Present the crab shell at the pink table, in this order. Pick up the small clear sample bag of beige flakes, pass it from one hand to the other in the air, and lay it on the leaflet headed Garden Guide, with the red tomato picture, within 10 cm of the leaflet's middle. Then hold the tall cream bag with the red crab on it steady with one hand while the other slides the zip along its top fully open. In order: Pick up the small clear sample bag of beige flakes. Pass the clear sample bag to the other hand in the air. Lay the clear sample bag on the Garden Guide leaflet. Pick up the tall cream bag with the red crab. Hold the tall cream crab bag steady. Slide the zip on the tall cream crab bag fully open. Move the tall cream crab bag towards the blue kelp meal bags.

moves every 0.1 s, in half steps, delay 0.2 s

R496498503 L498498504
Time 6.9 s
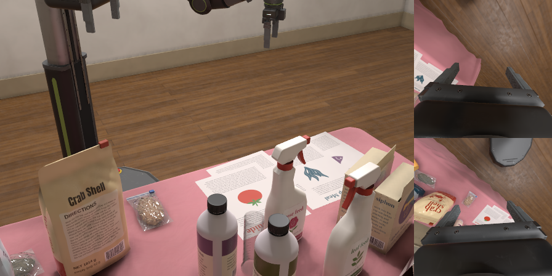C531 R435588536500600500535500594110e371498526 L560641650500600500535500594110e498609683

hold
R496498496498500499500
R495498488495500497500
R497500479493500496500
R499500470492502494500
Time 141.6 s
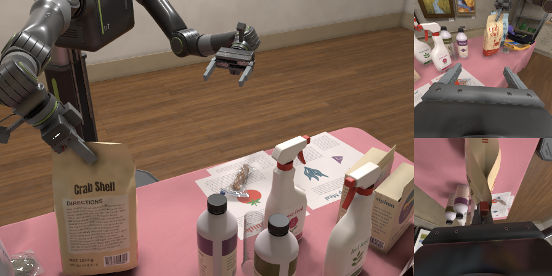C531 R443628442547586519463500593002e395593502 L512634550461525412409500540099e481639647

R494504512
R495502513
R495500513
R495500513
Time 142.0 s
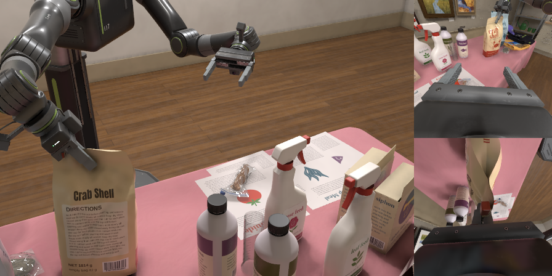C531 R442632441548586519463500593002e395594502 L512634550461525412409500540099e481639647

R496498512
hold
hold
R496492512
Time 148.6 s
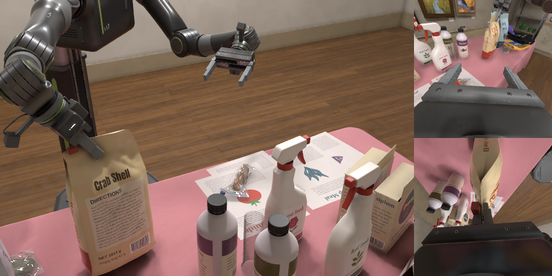C531 R445627445546586523437513576002e397593502 L512634550461525412409500540099e481639647

R492504512
R490508511502500496500
R489506508
R489502508
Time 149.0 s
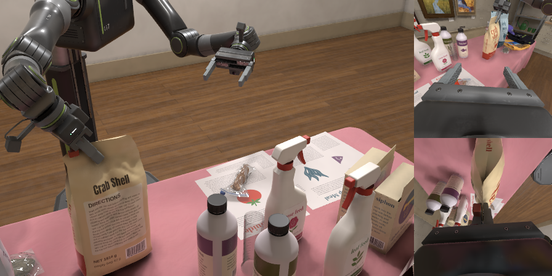C531 R445631445546586523437514576002e395595502 L512634550461525412409500540099e481639647

R487496509
R488492510
hold
hold
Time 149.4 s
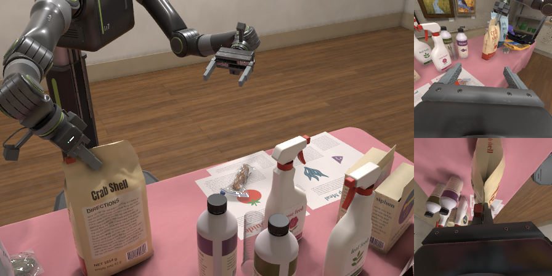C531 R444634444546586523437514576002e396596502 L512634550461525412409500540099e481639647

hold
hold
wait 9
R495484513
R495480513
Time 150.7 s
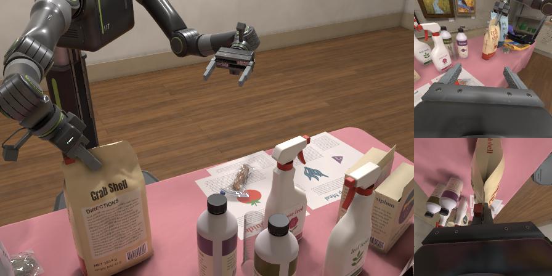C531 R443634444546586523437514576002e396595502 L512634550461525412409500540099e481639647

R495474513
R495468513
R494464512
R492464512
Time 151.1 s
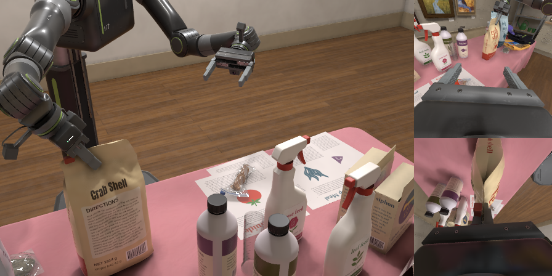C531 R443633444546586523437513576002e396595502 L512634550461525412409500540099e481639647

R490470511
R490476511500502496500
R488480510
R485484508499502497500
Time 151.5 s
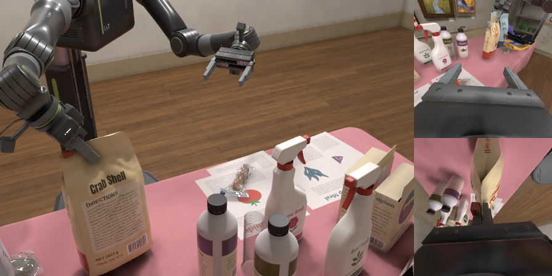C531 R443629444546586523437514576002e397592502 L512634550461525412409500540099e481639647

R486484506499502497500
R485484508499502497500
R488484510500502496500
R488486510497502496500
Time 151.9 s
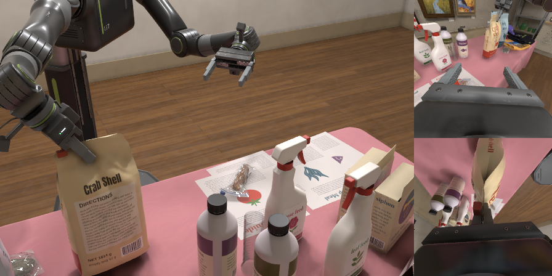C531 R441628442547586522438514577002e397591502 L512634550461525412409500540099e481639647

R491486513499502497500
R491484513
R495484515500500496500
R496486516
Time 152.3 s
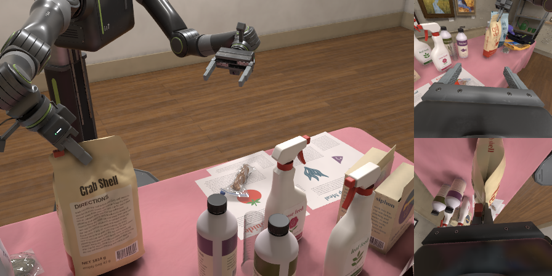C531 R440628441547586520439515577002e395591502 L512634550461525412409500540099e481639647

R493490514
R495492513
R495498513
R495502515
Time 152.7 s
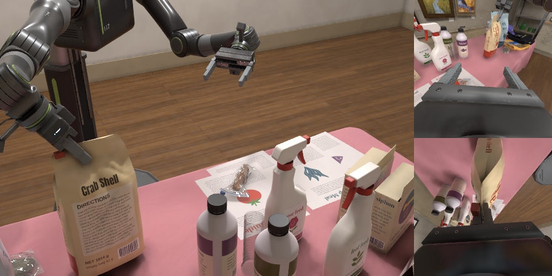C531 R440628441547586520439515578002e395592502 L512634550461525412409500540099e481639647

R495504515
R494502512
R495498513
R495494515
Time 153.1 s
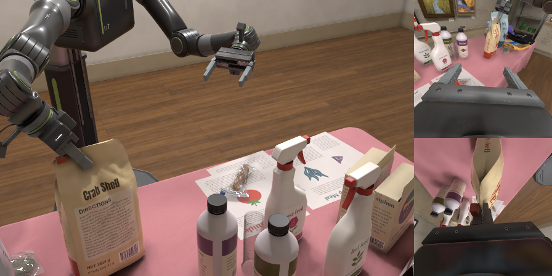C531 R440631441547586520439515577002e394594502 L512634550461525412409500540099e481639647

R495492515
hold
hold
hold
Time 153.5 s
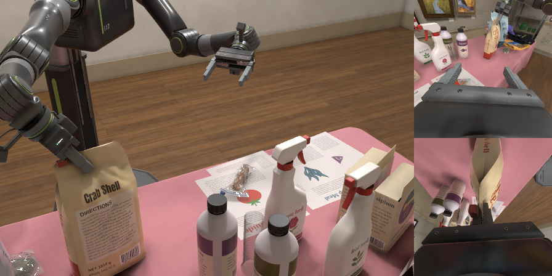C531 R440634441548586520439516577002e394595502 L512634550461525412409500540099e481639647

hold
hold
hold
hold
hold
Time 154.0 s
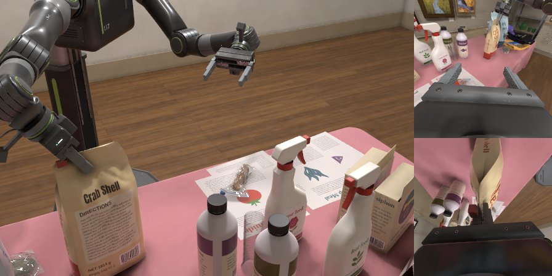C531 R440634441548586520439516578002e394595502 L512634550461525412409500540099e481639647

hold
hold
hold
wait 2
R495488513501500498540
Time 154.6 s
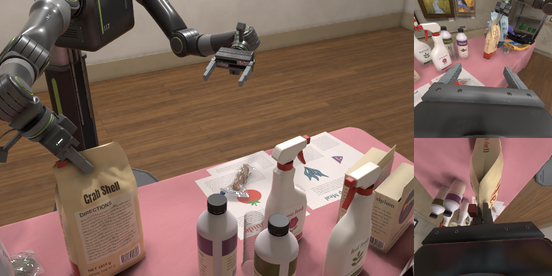C531 R440634441548586520439516577002e394595502 L512634550461525412409500540099e481639647

R497496514500500500540
R497496514500500500540
R495492513499502497540
R495494511501502498540
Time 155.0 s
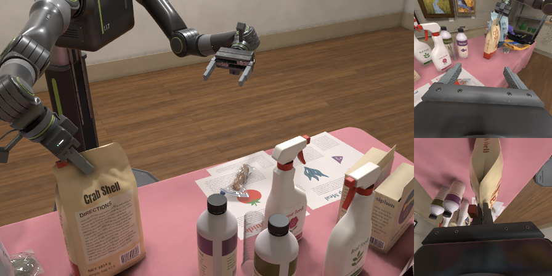C531 R440635442547586520439515577006e394595502 L512634550461525412409500540099e481639647

R495504509500500500540
R500504509500500500540
R496502507500500500540
R498496508500500500528
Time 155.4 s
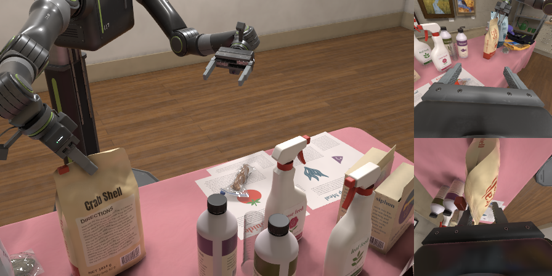C531 R440634442547586520439516578050e393595502 L512634550461525412409500540099e481638647

R498496508500500500500
hold
hold
hold
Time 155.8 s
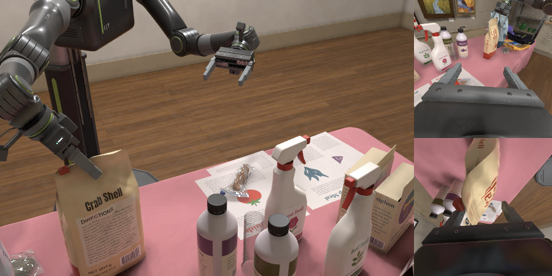C531 R440634442548586520439516578085e394595502 L512634550461525412409500540099e481638647

hold
hold
hold
hold
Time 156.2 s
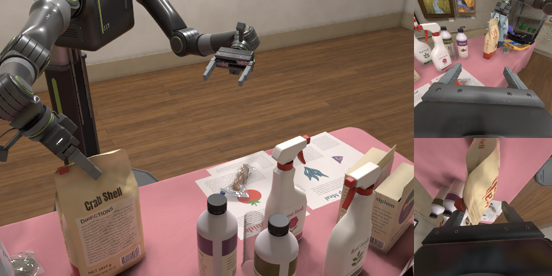C531 R440634442548586520439516578085e394595502 L512634550461525412409500540099e481638647

hold
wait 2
R499474511
R503452513
R504438513
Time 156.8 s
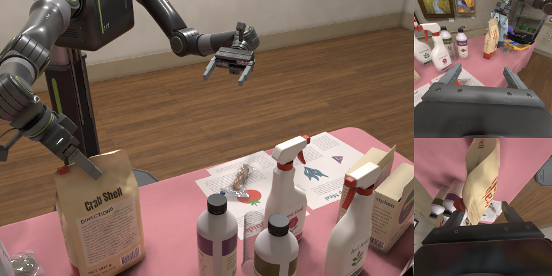C531 R440634442547586520439516578085e394595502 L512634550461525412409500540099e481638647

R505434516
R499440529500502500500
R492448543498504499500
R484450554498506499525
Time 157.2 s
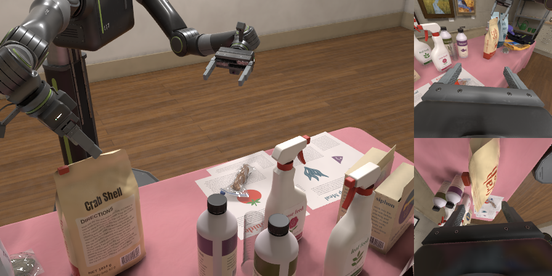C531 R441620444548586520439516578085e394590502 L512634550461525411409500540099e481638647

R480446566501508498500
R483448570501506498500
R488460559503504499500
R492476538
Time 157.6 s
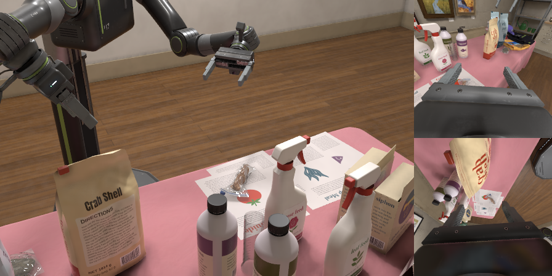C531 R438609455548586517443516581095e374587503 L512634550461525412409500541099e481638647

R495490518501502498500
hold
hold
R495498506
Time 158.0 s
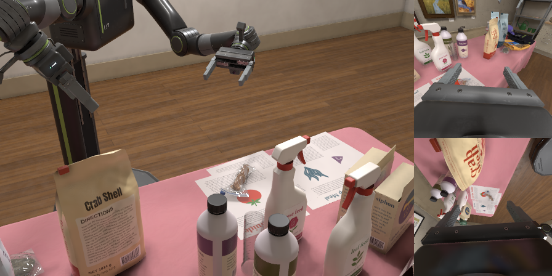C531 R438605461549586516445516582110e364576506 L512634550461525411409500540099e481638647

hold
hold
hold
hold
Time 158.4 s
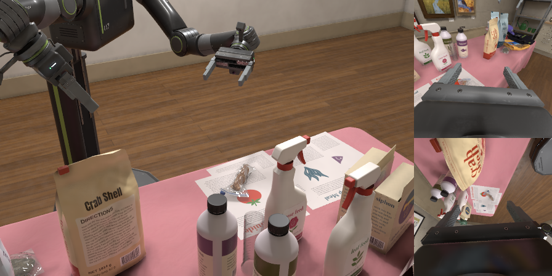C531 R438605461549586516445516582110e364575507 L512634550461525412409500540099e481638647

hold
hold
hold
hold
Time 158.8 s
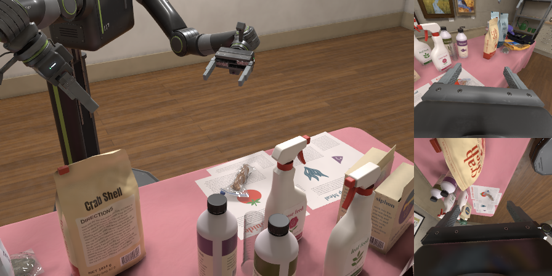C531 R438605461549586516445516582110e364576507 L512634550461525412409500540099e481638647

hold
hold
hold
hold
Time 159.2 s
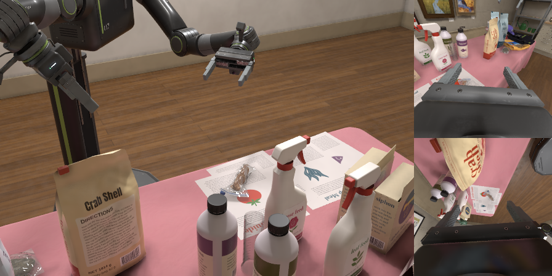C531 R438605461549586516445516582110e364576507 L512634550461525412409500540099e481638647

done
